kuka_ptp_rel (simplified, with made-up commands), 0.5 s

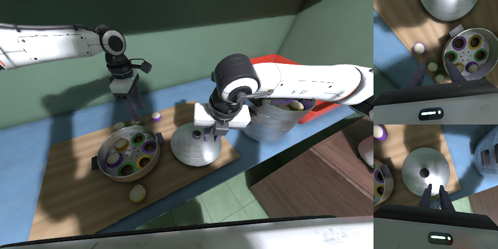R joints 89 34 -84 125 -99 97 -83, 386 -108 124, 20 -3 -98, -14 -99 0, 24. L joints 106 29 -109 79 106 -82 -47, 536 170 121, -1 0 -100, -100 6 1, 62. Torso joints 385. Base. Head -4 50. Camera 147 -5 490, 64 -5 -77, -7 -100 0

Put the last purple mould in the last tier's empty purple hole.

R: PTP_REL {A1 0.10, A2 -0.09, A3 0.07, A4 0.00, A5 0.12, A6 0.10, A7 0.08}
L: PTP_REL {A1 -6.44, A2 -14.45, A3 0.26, A4 -22.61, A5 1.30, A6 -0.11, A7 -4.43}
